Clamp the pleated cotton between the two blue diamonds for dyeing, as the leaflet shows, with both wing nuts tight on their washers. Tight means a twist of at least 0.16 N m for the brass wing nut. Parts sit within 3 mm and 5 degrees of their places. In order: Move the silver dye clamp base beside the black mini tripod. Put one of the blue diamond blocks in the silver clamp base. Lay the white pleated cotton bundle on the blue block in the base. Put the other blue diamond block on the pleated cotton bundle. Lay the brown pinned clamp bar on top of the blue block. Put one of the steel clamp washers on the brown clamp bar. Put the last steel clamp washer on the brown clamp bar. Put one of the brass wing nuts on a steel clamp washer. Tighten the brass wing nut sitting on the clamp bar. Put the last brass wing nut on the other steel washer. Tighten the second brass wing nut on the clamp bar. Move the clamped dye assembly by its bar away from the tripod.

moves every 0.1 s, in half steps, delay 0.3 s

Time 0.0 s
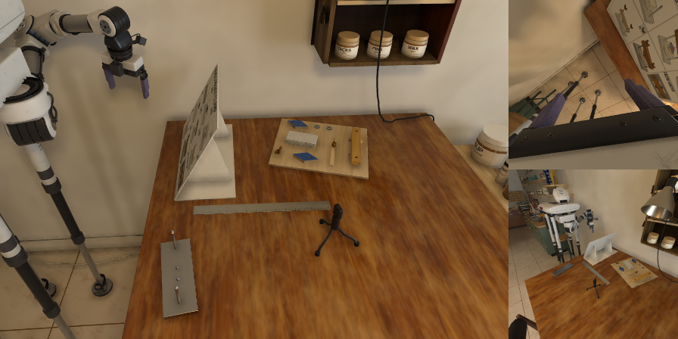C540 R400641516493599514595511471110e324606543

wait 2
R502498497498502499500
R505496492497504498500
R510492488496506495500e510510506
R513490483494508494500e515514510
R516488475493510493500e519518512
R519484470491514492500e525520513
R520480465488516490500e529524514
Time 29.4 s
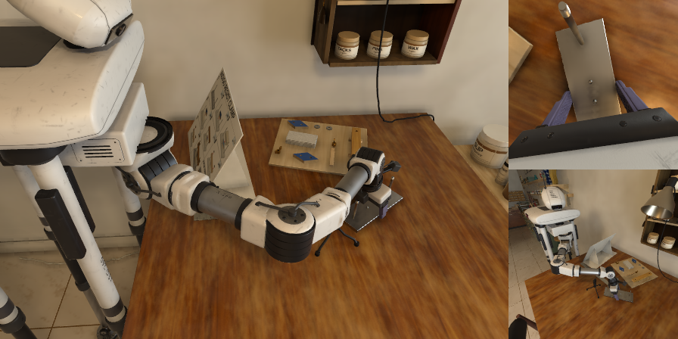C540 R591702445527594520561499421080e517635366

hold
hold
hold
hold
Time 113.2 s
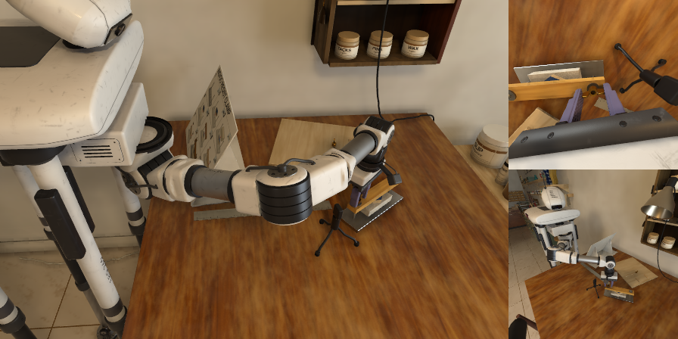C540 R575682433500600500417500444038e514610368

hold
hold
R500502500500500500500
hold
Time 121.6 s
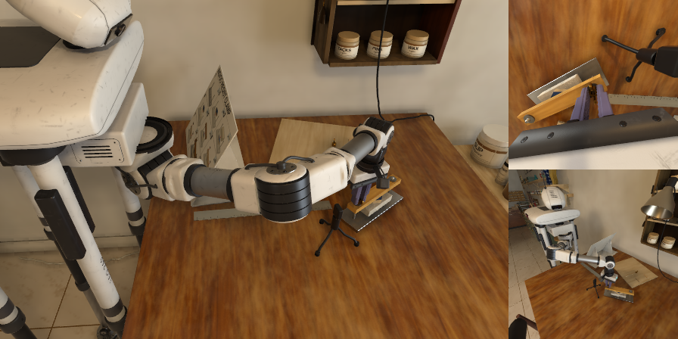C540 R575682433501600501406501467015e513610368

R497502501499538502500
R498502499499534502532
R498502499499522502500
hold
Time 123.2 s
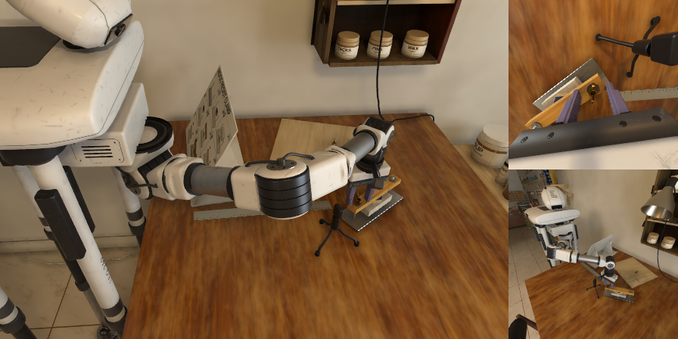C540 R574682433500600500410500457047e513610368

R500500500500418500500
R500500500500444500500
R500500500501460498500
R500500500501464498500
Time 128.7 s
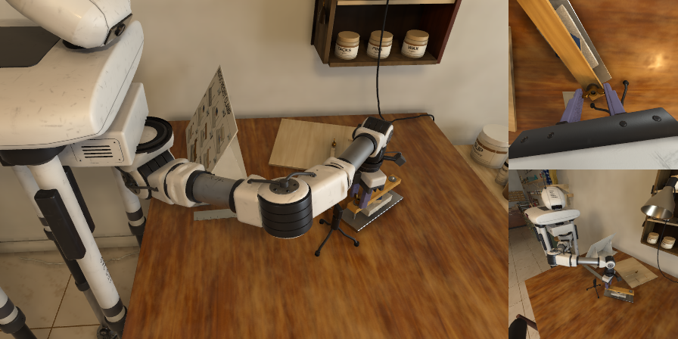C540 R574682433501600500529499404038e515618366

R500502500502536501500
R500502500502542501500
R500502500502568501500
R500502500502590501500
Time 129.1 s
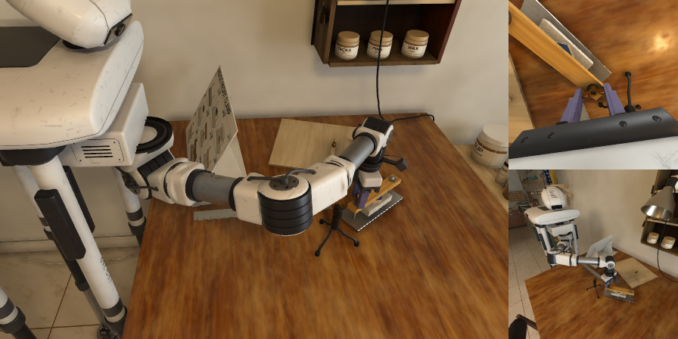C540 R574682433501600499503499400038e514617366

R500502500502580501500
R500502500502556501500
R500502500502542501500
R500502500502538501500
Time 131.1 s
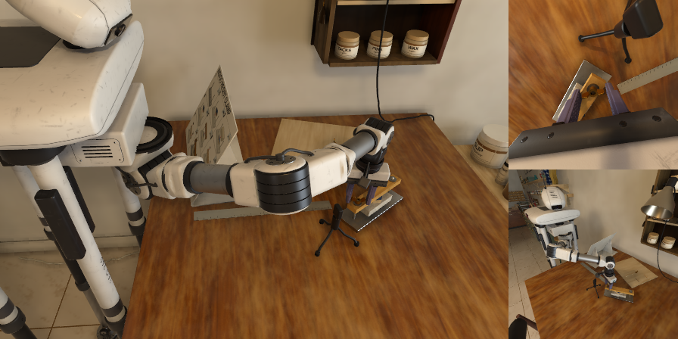C540 R574682433500600500401500514047e513607369

R502500501501456498500
R500500500501416498500
R500500500501394498500
R500500500500390500500
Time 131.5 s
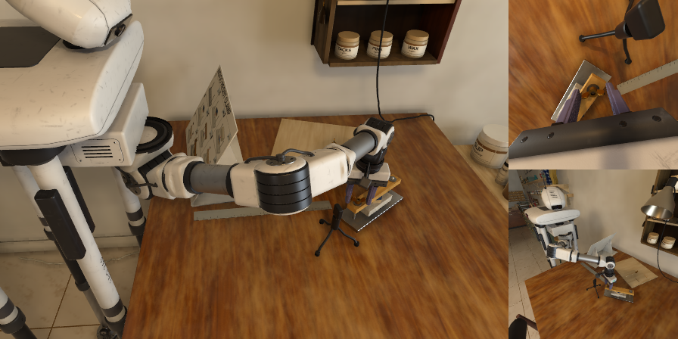C540 R575682433500600500400500510047e513607369

R500500500500388500500
R500500500501388498500
R500500500501388498500
R500500500501394498500
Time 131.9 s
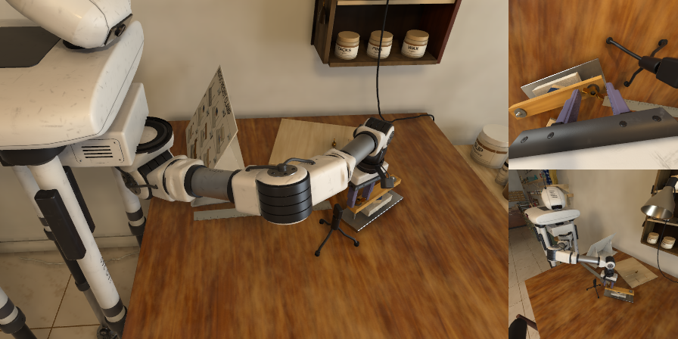C540 R574682433500600500419500441047e514611368

R500500500500418500500
R500500500500444500500
R500500500500460500500
R500500500500464500500
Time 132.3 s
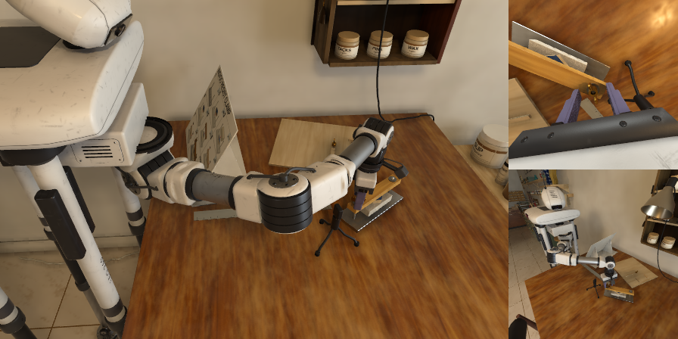C540 R574682433500600500482500402047e514615367

R500500500500464500500
R500500500501458498500
R500500500501434498500
R500500500501408498500
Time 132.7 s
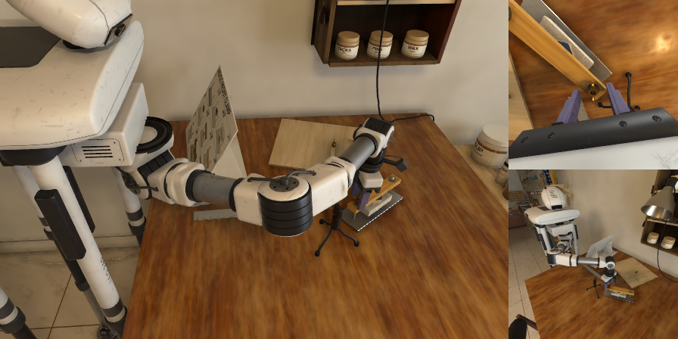C540 R574682433500600500515500401047e515617366

R500500500500394500500
R500500500500390500500
R502500501500388500500
R502500501501388498500
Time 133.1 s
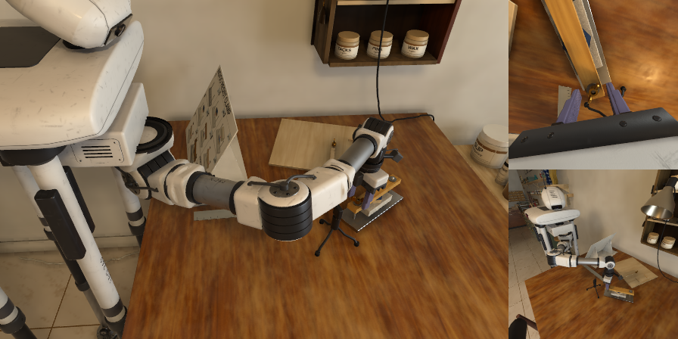C540 R574682433500600500567500426047e515620365

R500500500501388498500
R498500499501388498500
R500500500500388500500
R500500500500388500500
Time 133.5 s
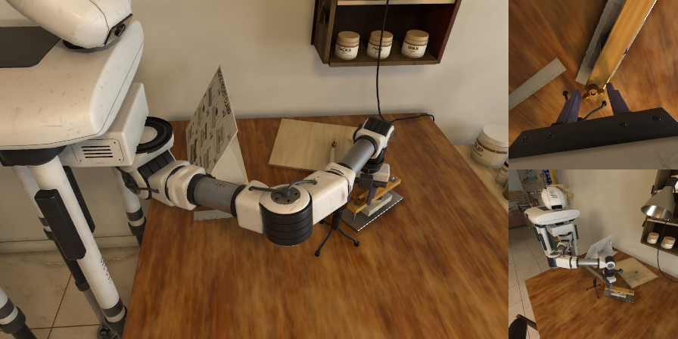C540 R575682433500600501599500485047e515622365

R502500501500388500500
R500500500501390498500
R500500500501390498500
R500500500500396500500
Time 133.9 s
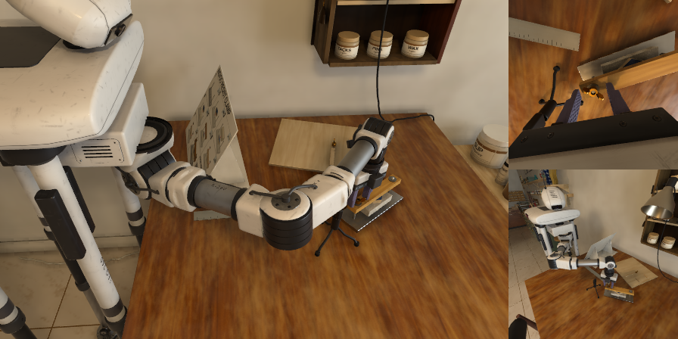C540 R574682433500600501580500560047e515625365

R500500500500432500500
R500500500500472500500
hold
R500500500500500500460
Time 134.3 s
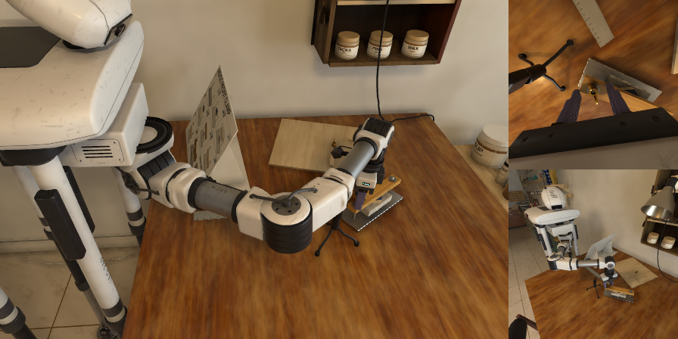C540 R574682433500600501519500598047e516627365

R500500500500500500460
R500500500500500500460
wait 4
R500500500500500500462
hold
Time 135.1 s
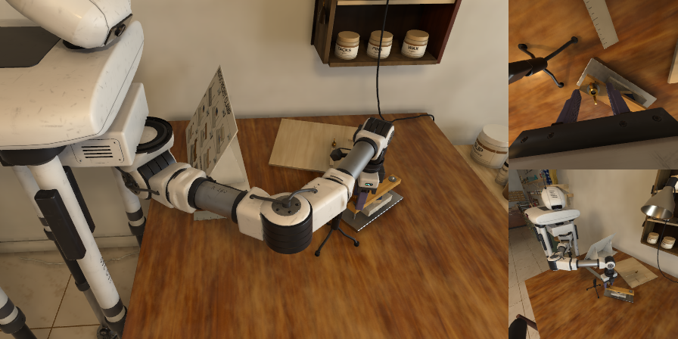C540 R574682433500600501514499599047e516627365

hold
hold
hold
R500500500500544500500
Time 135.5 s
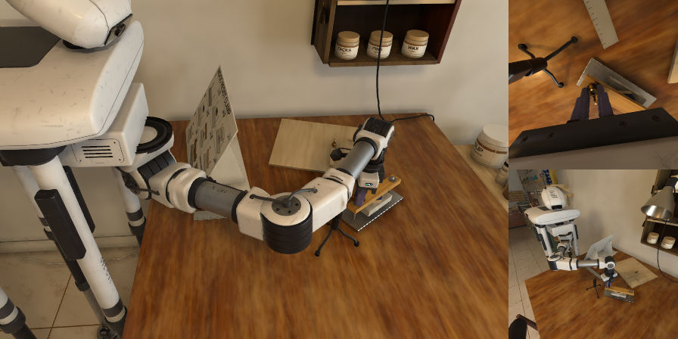C540 R574682433500600501514499599015e516627365

R500500500500588500500
R500500500499612502500e498496499
R500500500499614502500
R500500500499614502500
R500500500499612502500
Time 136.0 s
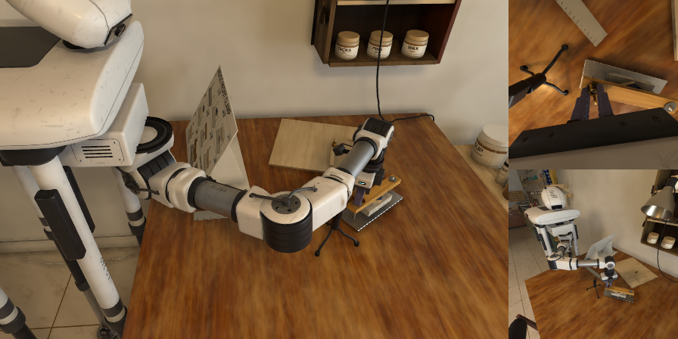C540 R574682433500600501550499586015e515626365

R500500500499612502500
R500500500499612502500
R500500500499614502500
R500502500499614502500
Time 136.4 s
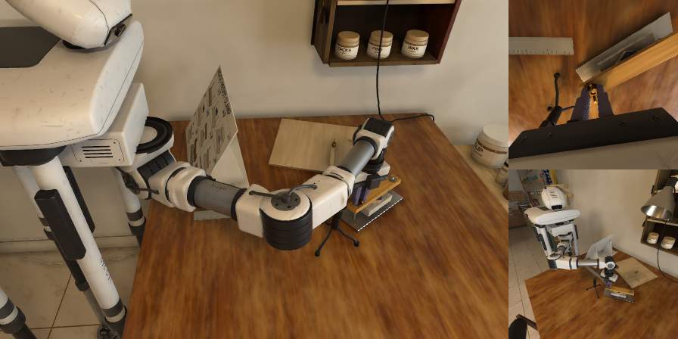C540 R574682433500600501597500525015e515625365

R500502500499614502500
R500502500499608502500
R500502500499584502500
R500502500500556500500
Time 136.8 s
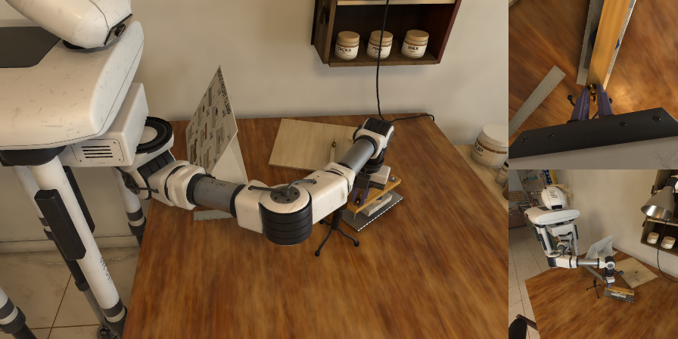C540 R574682433500600500585500448015e515622365

R500502500500540500500
R500502500500538500500
R500502500499538502500
R500502500499536502500
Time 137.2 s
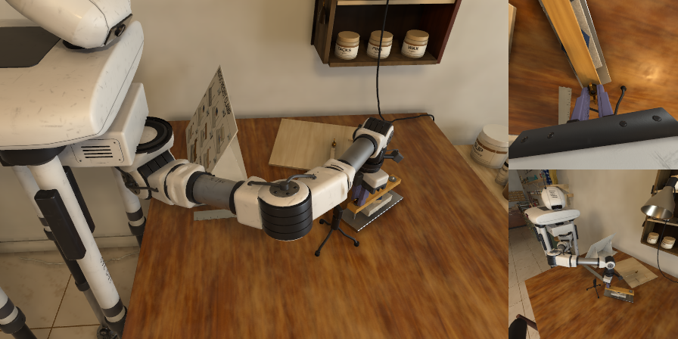C540 R574682433501600500547500412015e515619366

R500502500500536500500
R500502500500538500500e498502496
R500502500500538500500
R500502500500536500500
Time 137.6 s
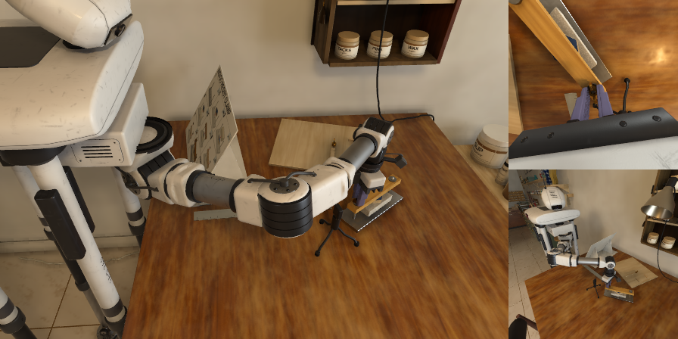C540 R574682433500600500522500402015e515618366

R500502500500536500500
R500502500499542502500
R500502500499568502500
R500502500500594500500
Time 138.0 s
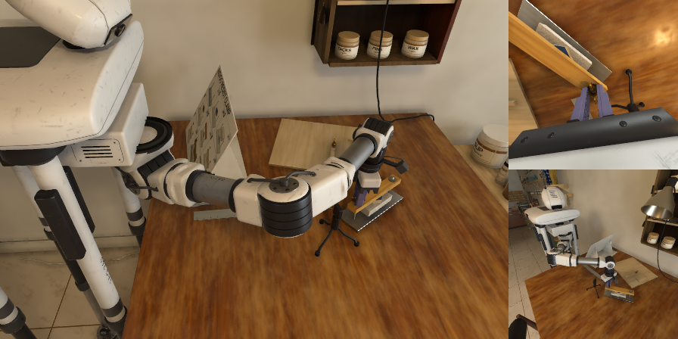C540 R574682433501600500496500400015e514617366

R500502500500608500500
R500502500499612502500
R500502500499614502500
R498502499499608502500
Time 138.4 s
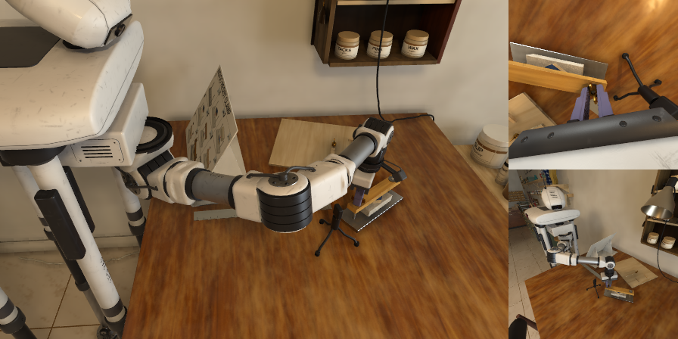C540 R575682433501600500438501421015e514614367

R498502499499584502500
R498502499499556502500
R498502499499540502500
R498502499499538502500
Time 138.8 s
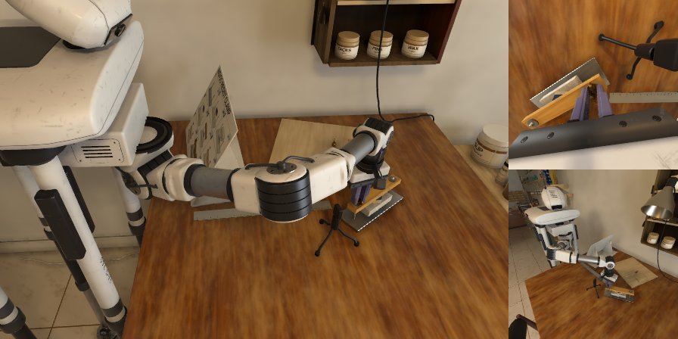C540 R575682433501600500403501476015e513610368

R498502499501538503500
R498502499501534503532
R498502499499522502500
hold
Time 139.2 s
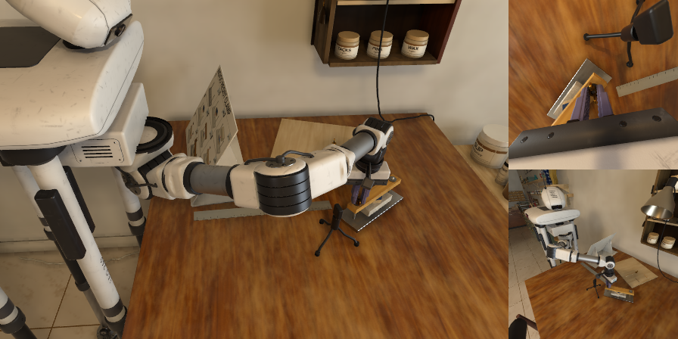C540 R575682433501600500400501507015e513608369

hold
hold
hold
R500500500500492500500
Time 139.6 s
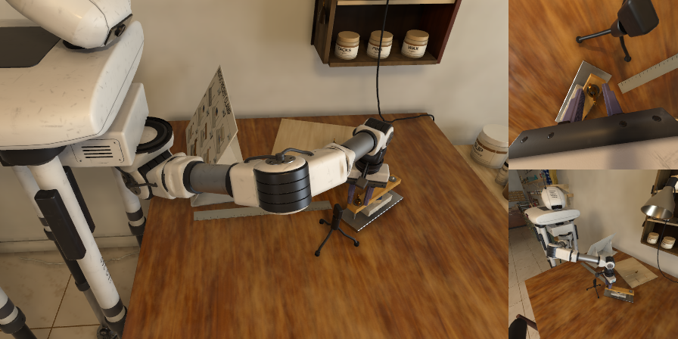C540 R574683433500600500402500520040e513607369

R500500500500456500500
R500500500500414500500
R502500501501390498500
R502500501503386499500e505532489
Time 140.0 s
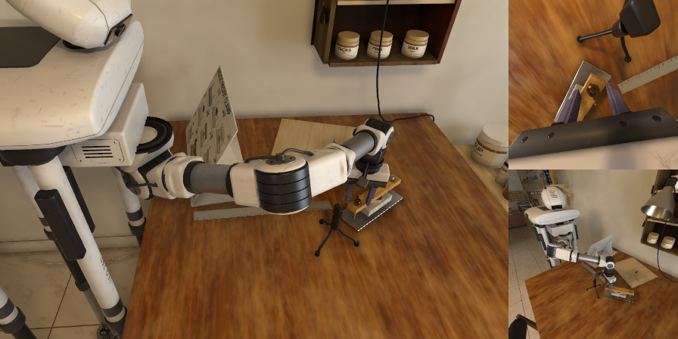C540 R574683433500600500401500515047e513607369

R500500500501386498500
R500500500500386500500
R500500500500384500500
R500500500501384498500
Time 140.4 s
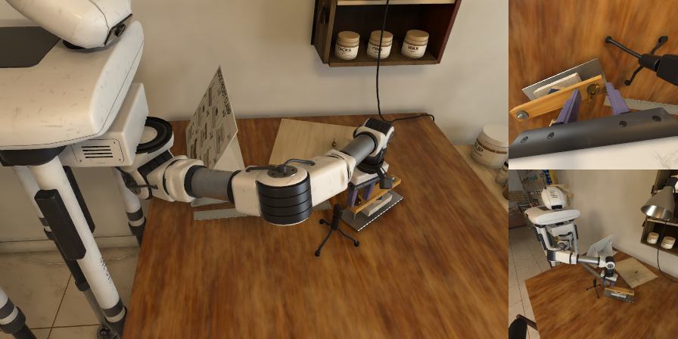C540 R574683433500600501417500444047e514612368

R500500500501386498500
R500500500501386498500
R500500500501386498500
R500500500501386498500
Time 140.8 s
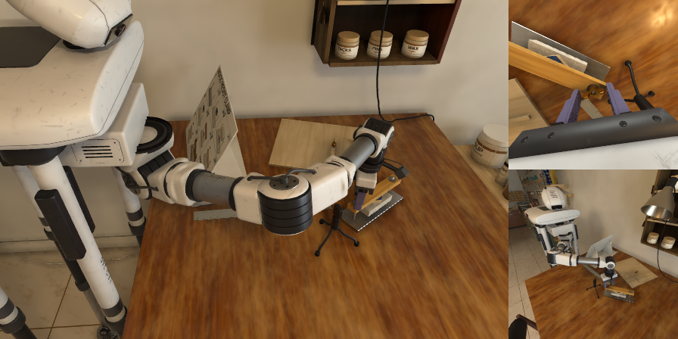C540 R574683433500600501484501401047e514616366

R500500500500384500500
R500500500500392500500
R500500500500430500500
hold
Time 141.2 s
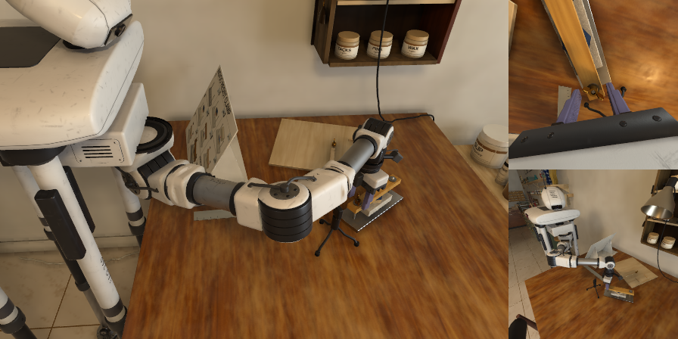C540 R574683433500600501560500420047e515620365

hold
R500500500500500500460
R500500500500500500460
R500500500500500500460
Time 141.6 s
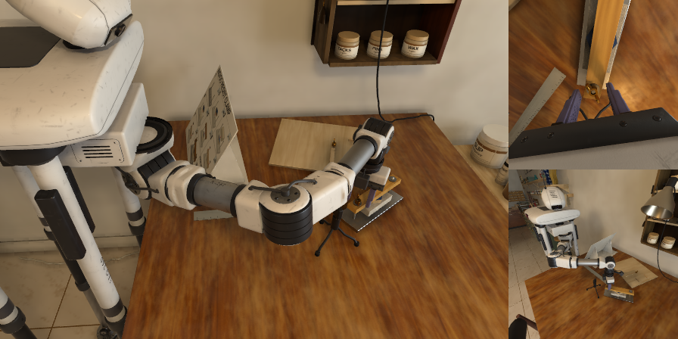C540 R574683433500600500587500451047e515622365

hold
R500500500500500500463
hold
hold
hold
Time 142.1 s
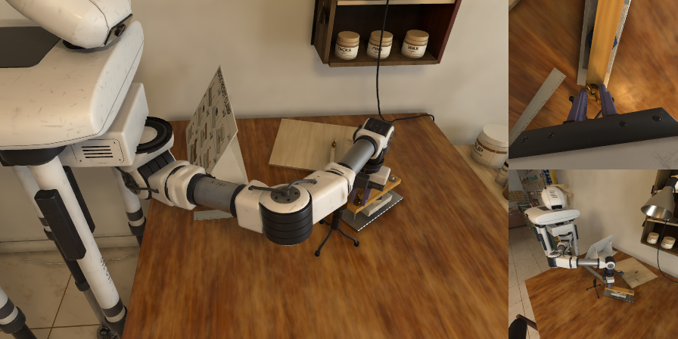C540 R574683433500600500587500451016e515622365

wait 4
R500500500500536500500
R500500500500574500500
R500500500500594500500
R500500500500594500500
R500500500499594502500
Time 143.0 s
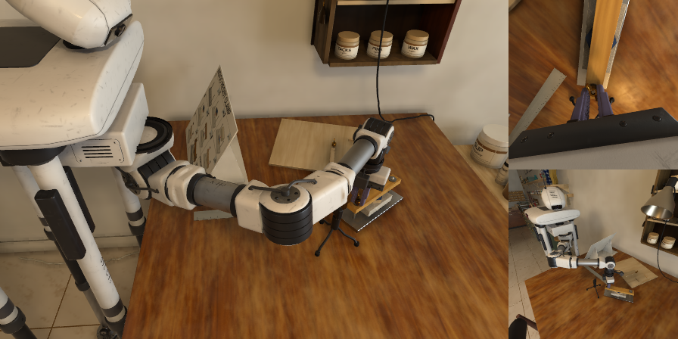C540 R574683433500600500583500444014e515621365

R500500500499592502500
R500500500499584502500
R500500500500570500500e501494503
R500500500500554500500
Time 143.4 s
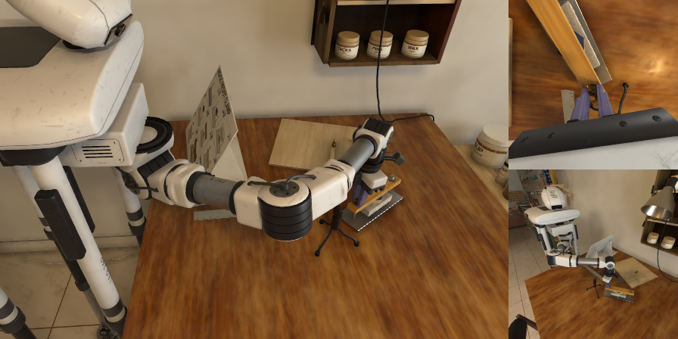C540 R574683433500600500524500403014e515618366

R500500500500540500500
R500500500500528500500
R500500500500518500500
R500500500500510500500
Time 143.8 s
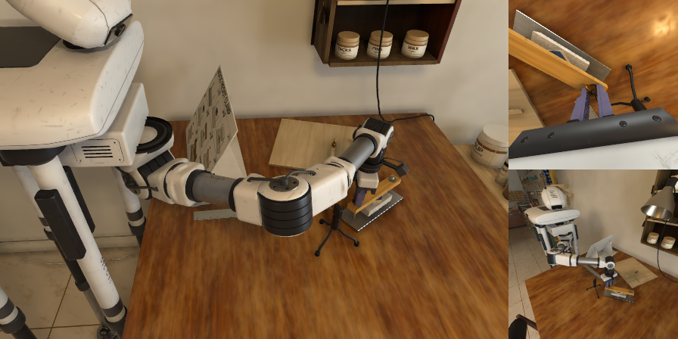C540 R574683433500600500479501402015e514616366

hold
hold
R500500500500504500533
hold
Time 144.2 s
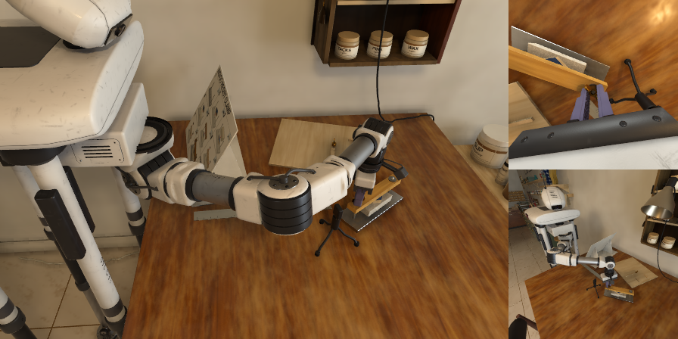C540 R574683433501600500470501405015e514616366

hold
hold
hold
hold
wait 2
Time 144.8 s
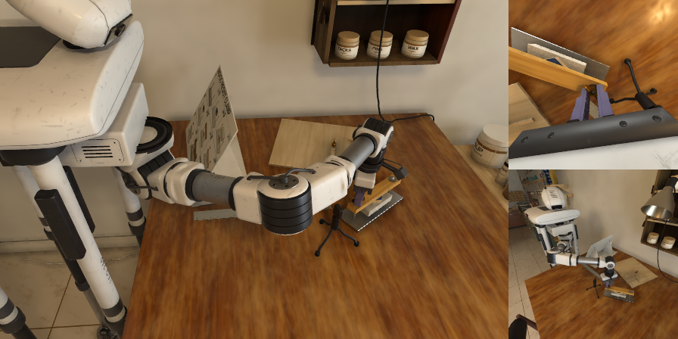C540 R574683433501600500469500405016e514616366

R500498500
R500488500
R499472502500498500492
R499452509499494497500
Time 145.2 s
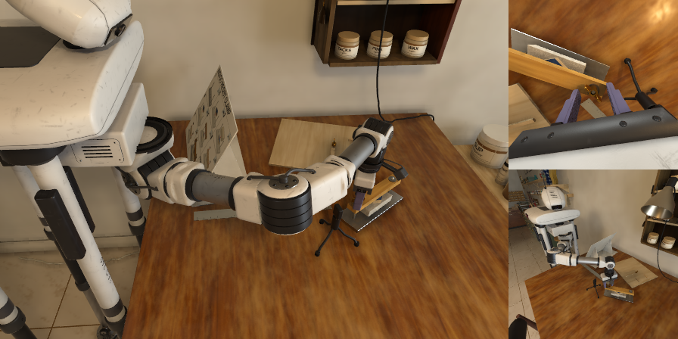C540 R574683433501600500468501405048e514616366

R499440521500488493500
R494458543501478487500
R491488563501468479500
R492506573501464477500
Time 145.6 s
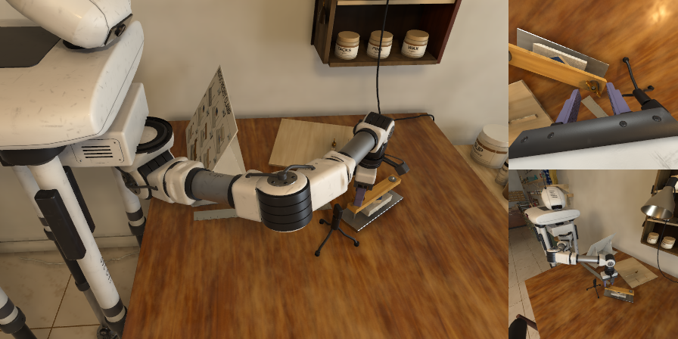C540 R574677434501600500469501405048e514613367

R491508575501462477500
R491508575502460478500
R492508576504460479500
R494510577503460481500
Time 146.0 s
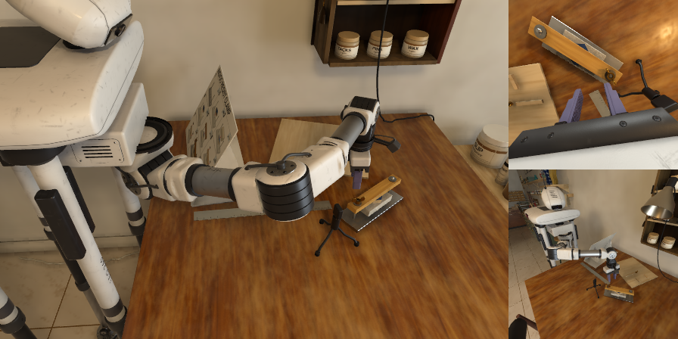C540 R573673445513599502489503401040e514610370

R495512579502460482500
R496512581501458484500
R496514581501456487500
R498514582500456488500
